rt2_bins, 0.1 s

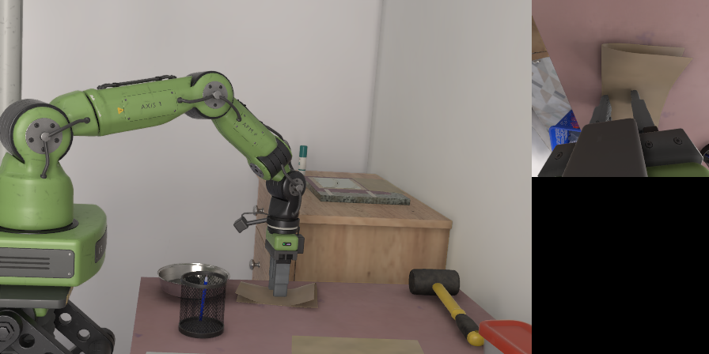R 489 193 13, 0 0 -100, 8 -100 0, 35. Camera 247 -1250 493, 14 98 -17, 99 -13 7

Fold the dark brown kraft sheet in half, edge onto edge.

0 128 128 128 129 128 114 159
